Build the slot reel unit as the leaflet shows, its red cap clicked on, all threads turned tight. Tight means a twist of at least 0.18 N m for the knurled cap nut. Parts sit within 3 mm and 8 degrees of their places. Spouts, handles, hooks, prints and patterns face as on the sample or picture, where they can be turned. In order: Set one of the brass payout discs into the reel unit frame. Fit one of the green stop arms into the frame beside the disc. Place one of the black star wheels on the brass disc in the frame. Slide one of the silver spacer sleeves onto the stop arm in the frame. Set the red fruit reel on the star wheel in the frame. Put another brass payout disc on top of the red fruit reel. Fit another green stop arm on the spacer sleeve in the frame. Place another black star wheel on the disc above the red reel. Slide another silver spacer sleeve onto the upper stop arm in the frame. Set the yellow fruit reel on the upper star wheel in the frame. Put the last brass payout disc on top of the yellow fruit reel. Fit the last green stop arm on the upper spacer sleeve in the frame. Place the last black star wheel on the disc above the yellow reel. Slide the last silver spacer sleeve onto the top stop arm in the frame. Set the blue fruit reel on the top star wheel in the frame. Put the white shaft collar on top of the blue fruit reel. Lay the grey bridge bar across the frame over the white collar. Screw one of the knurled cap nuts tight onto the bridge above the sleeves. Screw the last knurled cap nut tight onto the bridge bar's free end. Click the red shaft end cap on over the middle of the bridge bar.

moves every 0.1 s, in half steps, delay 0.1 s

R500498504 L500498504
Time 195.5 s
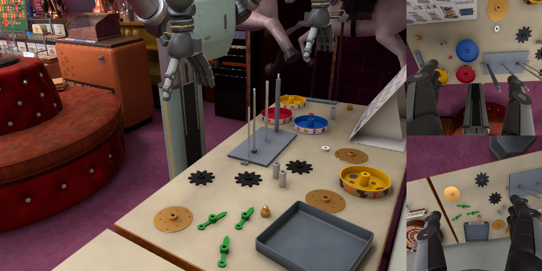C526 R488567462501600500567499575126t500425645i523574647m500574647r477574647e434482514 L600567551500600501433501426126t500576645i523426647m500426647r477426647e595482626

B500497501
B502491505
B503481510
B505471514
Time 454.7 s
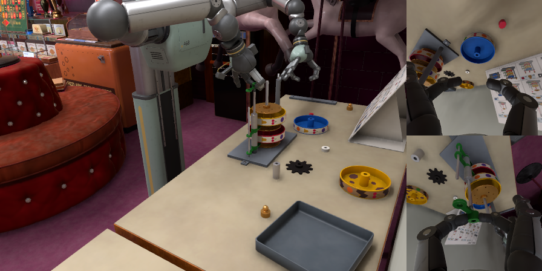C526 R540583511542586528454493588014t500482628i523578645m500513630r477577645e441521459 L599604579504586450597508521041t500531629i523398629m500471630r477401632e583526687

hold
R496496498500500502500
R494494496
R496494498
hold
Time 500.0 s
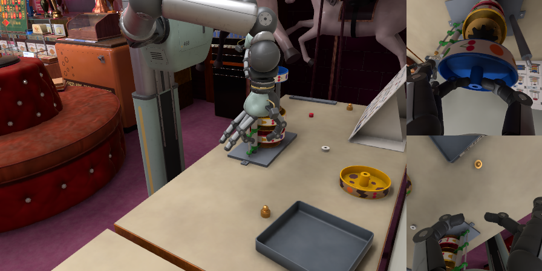C526 R536604450499600500404499473034t500474629i523602629m500525630r477602629e467510466 L552576528525586456574513566017t500521630i523422645m500486631r477422645e577491615

L496508502499500494500
L496508502
L498508504500500498500
L500508504e498500496
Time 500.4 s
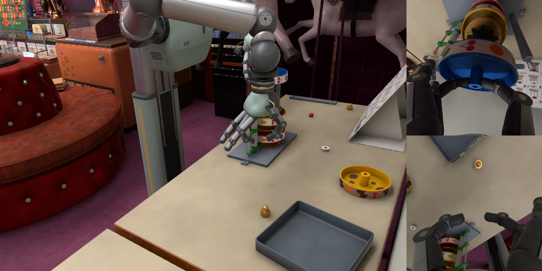C526 R536604450499600500404499473034t500474629i523602629m500525630r477602629e467510466 L551578528528585455574510566017t500521630i523422645m500486631r477422645e576491612

L500508504
L498506504
L498506504
hold
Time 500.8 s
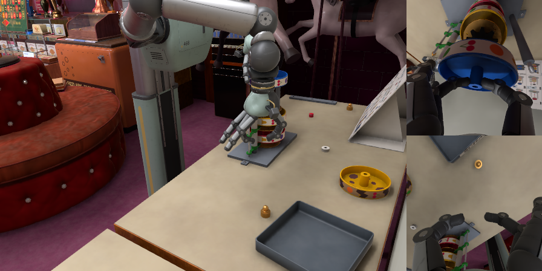C526 R536604450499600500404499473034t500474629i523602629m500525630r477602629e467510466 L551580528528585456574510566017t500521630i523422645m500486631r477422645e576491611

hold
hold
hold
hold
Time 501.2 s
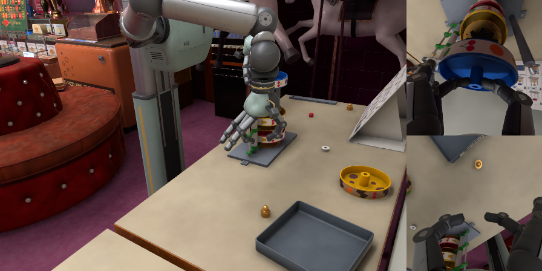C526 R536604450499600500404499473034t500474629i523602629m500525630r477602629e467510466 L551581528528585456574510566017t500521630i523422645m500486631r477422645e576491611

L498498502
hold
hold
hold
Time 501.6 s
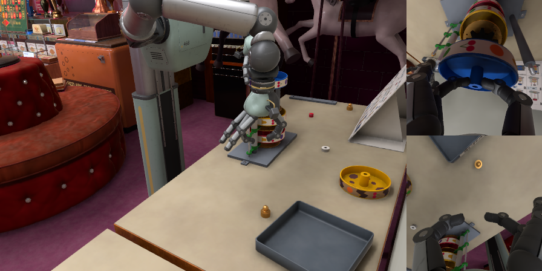C526 R536604450499600500404499473034t500474629i523602629m500525630r477602629e467510466 L551581528528585456574510566017t500521630i523422645m500486631r477422645e576491611

L498498504500506500500
L498500504500514500500
L500502506500522500500
L500508506500528500500
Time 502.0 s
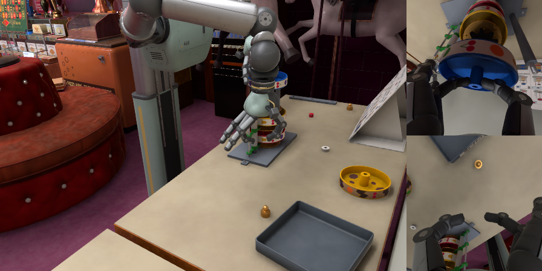C526 R536604450499600500404499473034t500474629i523602629m500525630r477602629e467510466 L551582528525585454579510561017t500521630i523422645m500486631r477422645e577492612

L500534504500526500500
L502562504498522500500
L502564504498516500500
L500548504500510500500
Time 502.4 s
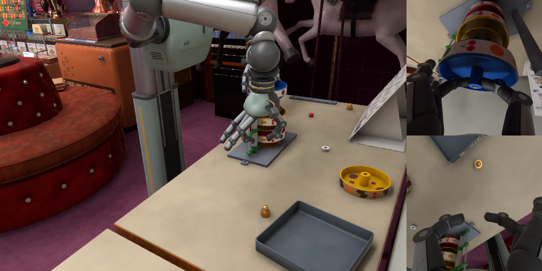C526 R536604450499600500404499473034t500474629i523602629m500525630r477602629e467510466 L551592529516585450589510545017t500521630i523422645m500486631r477422645e584501617

L498528504
L500516504t500480485m500527480
L500506502
hold
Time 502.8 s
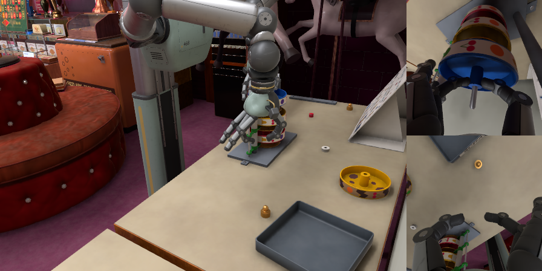C526 R536604450499600500404499473034t500474629i523602629m500525630r477602629e467510466 L551598529514585449590510542017t500521630i523422645m500486631r477422645e586507616

hold
L500500502t500487492m500518489
Lt500498499m500504499
L498502504t500501500m500500501
Lm500499500
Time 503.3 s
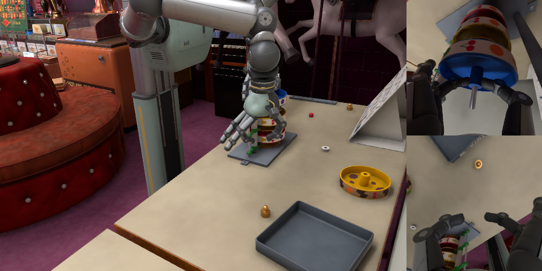C526 R536604450499600500404499473034t500474629i523602629m500525630r477602629e467510466 L551598529514585449590510543017t500521630i523422645m500486632r477422645e586507616

Lt500501500
L500500502t500502500m500499499
Lt500505500i500498499m500495500r500498499
Lt500508500i500488494m500490499r500489494
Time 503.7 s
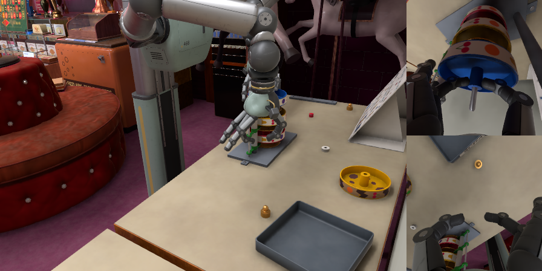C526 R536604450499600500404499473034t500474629i523602629m500525630r477602629e467510466 L551598529514585450590510543020t500523630i523422645m500484631r477422645e586507616

Lt500508499i500486492m500488499r500483491
Lt500507500i500486492m500490499r500485492
Lt500504500i500487491r500486491
Lt500501500i500490493r500491493
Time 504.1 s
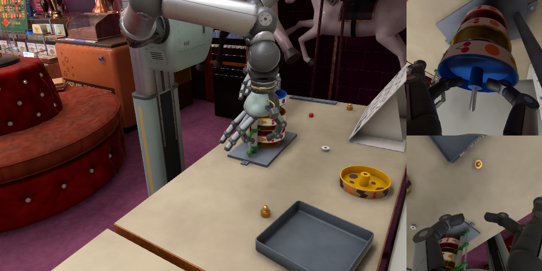C526 R536604450499600500404499473034t500474629i523602629m500525630r477602629e467510466 L551598529514585450590510543040t500530629i523408637m500473631r477406636e586507616

Li500492494m500499500
Li500495496r500496497
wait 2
L500492502r500498498
L500480502
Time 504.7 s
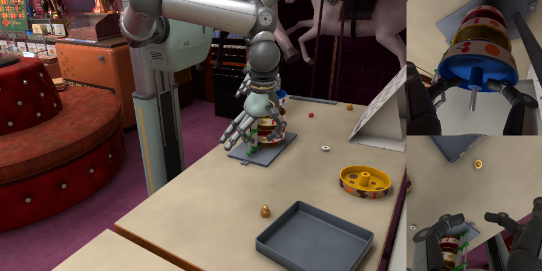C526 R536604450499600500404499473034t500474629i523602629m500525630r477602629e467510466 L551598529514585450590510543042t500531629i523397629m500471631r477399631e586507616

L500464504
L498446504
L498434504e488460519
L498430504e486458521
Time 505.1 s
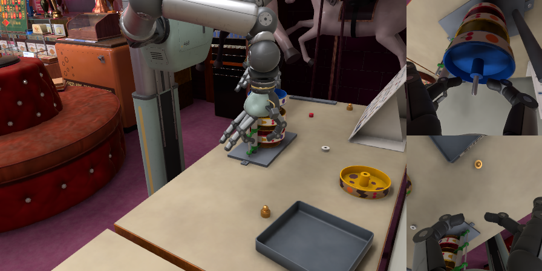C526 R536604450499600500404499473034t500474629i523602629m500525630r477602629e467510466 L551591529514585449590510543042t500531629i523397629m500471631r477399631e585503618

L502432500e488464523
L508448497
L519472492
L536496483
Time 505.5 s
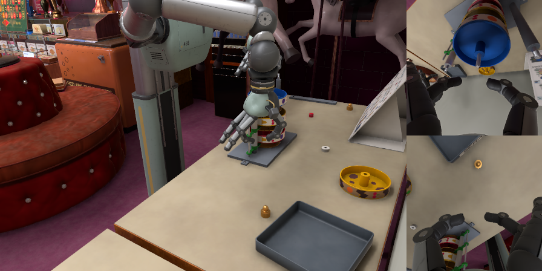C526 R536604450499600500404499473034t500474629i523602629m500525630r477602629e467510466 L552578528515585450590510543042t500531629i523397629m500471631r477399631e582495622

L552514472
L569524464
L578526458500500498500e513530489
L582528457e508528481
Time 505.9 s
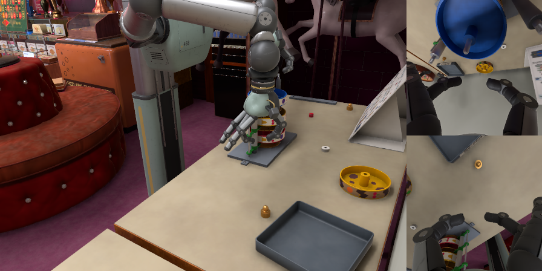C526 R536604450499600500404499473034t500474629i523602629m500525630r477602629e467510466 L563580522514585450590510543042t500531629i523397629m500471631r477399631e585500622

L584534457500500498500e508534477
L577544462e510540477
L575558470500500498500e510544477
L566572479
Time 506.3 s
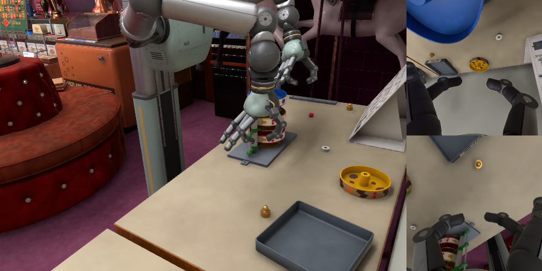C526 R536604450499600500404499473034t500474629i523602629m500525630r477602629e467510466 L581588512515586451590509543042t500531629i523397629m500471631r477399631e587506618

L553582492
L542590503500498498500
L533592509e509554489
L531598511e507556489
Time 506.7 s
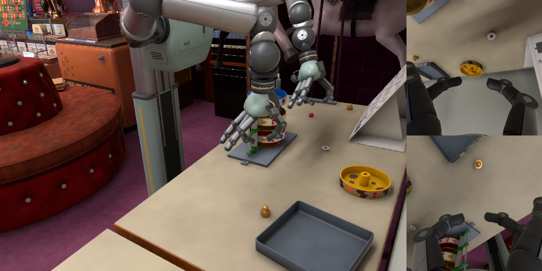C526 R536604450499600500404499473034t500474629i523602629m500525630r477602629e467510466 L594606509516586452590508543042t500531629i523397629m500471631r477399631e589518615

L527592510500500500500
L523586512
L517572509500500498500
L511560507
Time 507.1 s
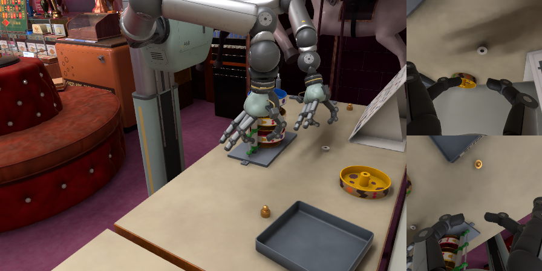C526 R536604450499600500404499473034t500474629i523602629m500525630r477602629e467510466 L600626511516586452590508543042t500531629i523397629m500471631r477399631e591530614

L504542502
L500528504
L500516502
L500506502
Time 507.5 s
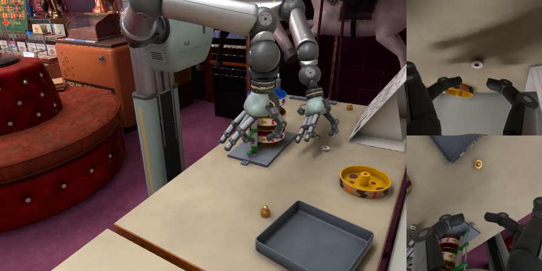C526 R536604450499600500404499473034t500474629i523602629m500525630r477602629e467510466 L601637511516586452590507543042t500531629i523397629m500471631r477399631e591537612

hold
L498498504
hold
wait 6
L502512500t500498500m500501500r500498498
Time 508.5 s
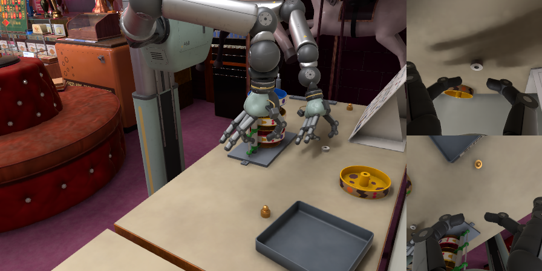C526 R536604450499600500404499473034t500474629i523602629m500525630r477602629e467510466 L601638511516586452590507543042t500531629i523397629m500471631r477399631e591537612

L502526496m500502500e493516483
L502536496t500495499i500502501m500507498r500501500e490520475
L502536494500500500500t500499500i500500499m500501500r500498498e491528483
L502532498t500496499i500501501m500505498r500499499e493526489
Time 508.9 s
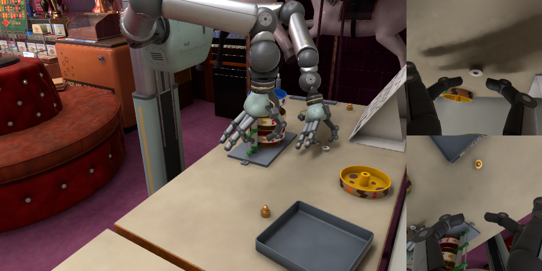C526 R536604450499600500404499473034t500474629i523602629m500525630r477602629e467510466 L602643510516586452590507543038t500529629i523398630m500473630r477400631e590540610

L498524502t500501500i500498499m500498501r500496496
L500508502
Li500500499
Lt500502501i500499499
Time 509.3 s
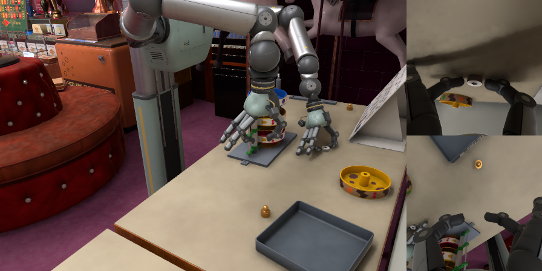C526 R536604450499600500404499473034t500474629i523602629m500525630r477602629e467510466 L602648510516586452590507543035t500527628i523397629m500475630r477402633e589543608

Li500499499
Lt500502502i500498498r500496496
Li500497497
Li500499499
hold
Lt500500502m500502500
Lt500496501m500505500r500495496
hold
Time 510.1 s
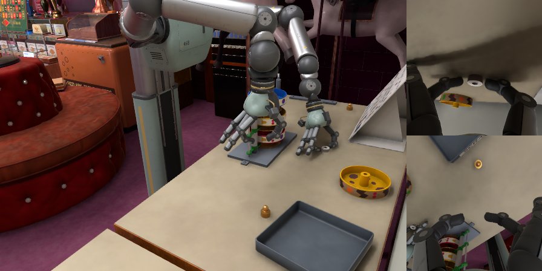C526 R536604450499600500404499473034t500474629i523602629m500525630r477602629e467510466 L602648509516586452590507543036t500527628i523398629m500474631r477402633e589543608

Lm500505500
Lt500497500m500505500
Lm500505500
Lt500497500m500505500
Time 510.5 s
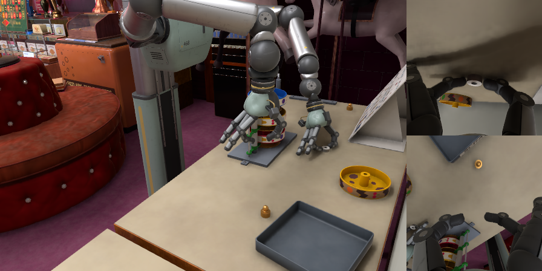C526 R536604450499600500404499473034t500474629i523602629m500525630r477602629e467510466 L602648510517586452590507543027t500524628i523397629m500479631r477399630e589543608

Lt500497501m500505500
Lt500498500i500501500m500505498
Lt500491496i500503503m500515491r500502502
Lt500485492i500506505m500524483r500505504
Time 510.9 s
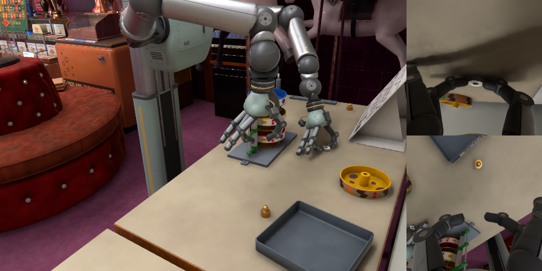C526 R536604450499600500404499473034t500474629i523602629m500525630r477602629e467510466 L602648510516586452590507543022t500523629i523398629m500483631r477398630e589543608

Lt500483490i500508507m500525482r500508506
Lt500481489m500526483r500507506
Li500507505r500507505
Li500508506r500507504
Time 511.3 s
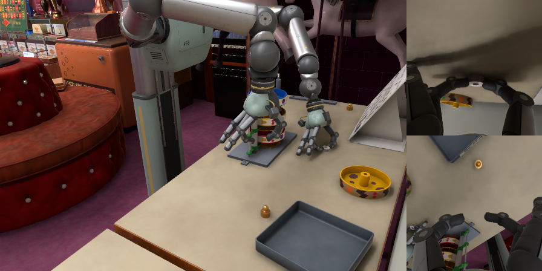C526 R536604450499600500404499473034t500474629i523602629m500525630r477602629e467510466 L602648509516586452590507543020t500522628i523399631m500485629r477405636e589544608

Lr500507504
Li500506505r500507504
L500502504r500507504
L500492504r500507504
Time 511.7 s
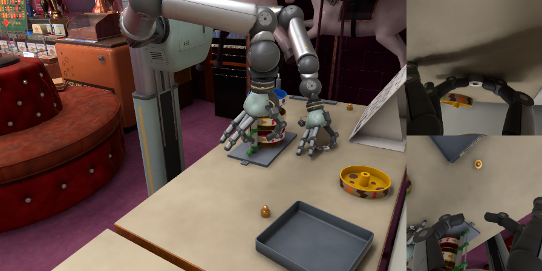C526 R536604450499600500404499473034t500474629i523602629m500525630r477602629e467510466 L602648509515586452590508543020t500522628i523400631m500484629r477414641e589544608

L500476504
L500454504i500506505r500504502
L496432504500500500500t500484491i500507505m500523487r500503501
L492414505t500488494i500507505m500517492r500504502
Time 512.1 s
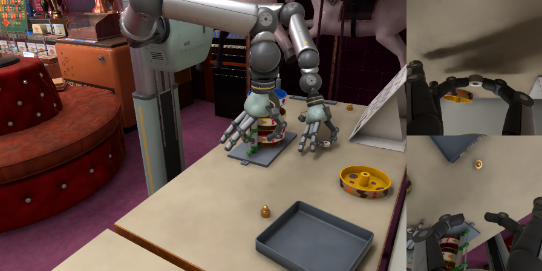C526 R536604450499600500404499473034t500474629i523602629m500525630r477602629e467510466 L602641510516586452590507543019t500522629i523406636m500484630r477420645e590540610

L490402505t500491496i500507504m500513495r500504501e503442512
L487396507t500490495i500505503m500514493r500502501e499434510
L485392507e497436512
L483392507i500504502r500499499e495440514
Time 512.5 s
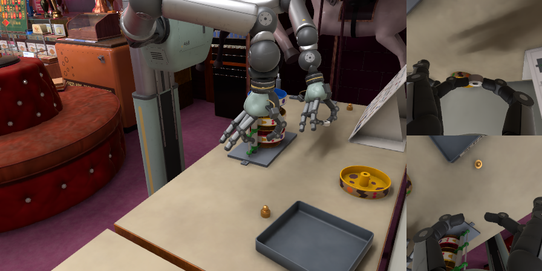C526 R536604450499600500404499473034t500474629i523602629m500525630r477602629e467510466 L600620511516586452590507543020t500522629i523414641m500484630r477424646e591528614

L479396508t500488494m500517491r500499499e493444513
L469400513t500486492m500520489e491446513
L454408520t500488493i500503501m500517491e491448517
L436420527t500486492i500503501m500520489e489452517
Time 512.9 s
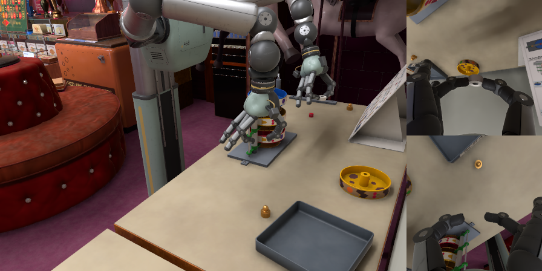C526 R536604450499600500404499473034t500474629i523602629m500525630r477602629e467510466 L594598513516586452590507543020t500522629i523417643m500484630r477423645e589514618

L421436532t500485491i500503501m500522487e489458515
L411450535t500483490i500503501m500525485r500499500e487464509
L407458536t500481488m500527482e488466505
L405464536e486468499
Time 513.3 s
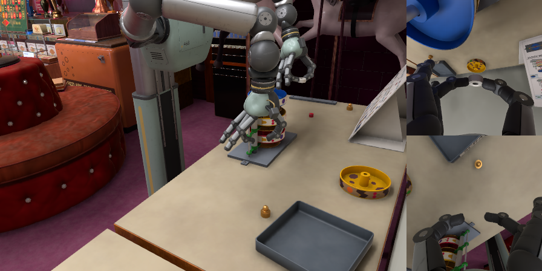C526 R536604450499600500404499473034t500474629i523602629m500525630r477602629e467510466 L577584519517586452590507543020t500522629i523421645m500484630r477422645e587504622

L409466535e482468495
L417470533t500483489m500525484r500501500e481470492
L431478528t500482489m500526484e485476491
L450494520t500483489i500501501m500525484e491488487
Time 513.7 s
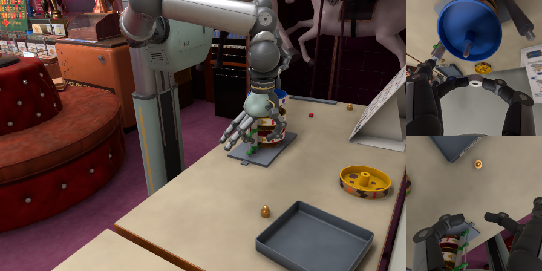C526 R536604450499600500404499473034t500474629i523602629m500525630r477602629e467510466 L558577526517586452590507544019t500522629i523422645m500484630r477423645e583496622

L469512513t500486492i500503501m500520489r500502501e497500486
L485522507t500490494i500505502m500515493r500504502e501510488
L494524505500500502500t500491495i500502501m500513495r500502501
L498514504i500499500r500499500
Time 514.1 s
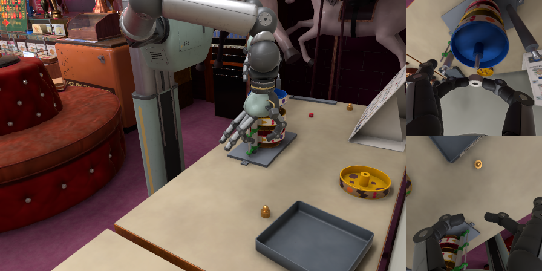C526 R536604450499600500404499473034t500474629i523602629m500525630r477602629e467510466 L552580528516586452590507543020t500522629i523425646m500484631r477425646e582495619

Lm500513494
hold
hold
Li500493496r500499499
Li500483490
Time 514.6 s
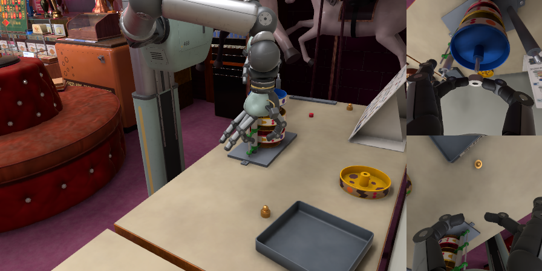C526 R536604450499600500404499473034t500474629i523602629m500525630r477602629e467510466 L552582528516587452590507543020t500522629i523424646m500484631r477423646e582496619

Li500483490
Li500483489
Li500487491
Li500490492
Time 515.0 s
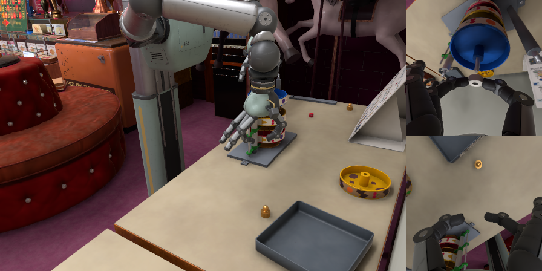C526 R536604450499600500404499473034t500474629i523602629m500525630r477602629e467510466 L552582528516587453590508543020t500522629i523407636m500484631r477423645e582496619

hold
hold
hold
L500500502
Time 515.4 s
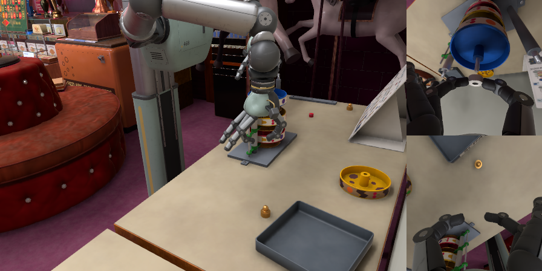C526 R536604450499600500404499473034t500474629i523602629m500525630r477602629e467510466 L552582528516587452590507543020t500522629i523397628m500484631r477423645e582496619

L500506502502500498500
L500510502
L500510500500500498500
L500508502500500498500
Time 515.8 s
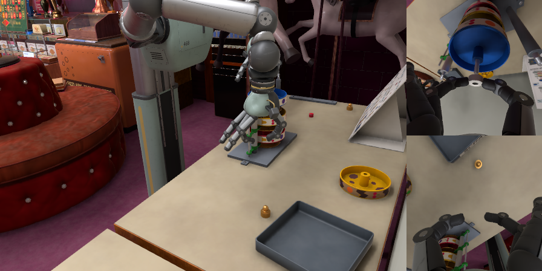C526 R536604450499600500404499473034t500474629i523602629m500525630r477602629e467510466 L552583528517587453590506544020t500522629i523397628m500484631r477423645e582496618

L500508504
L500510504
L500510502
L500510502
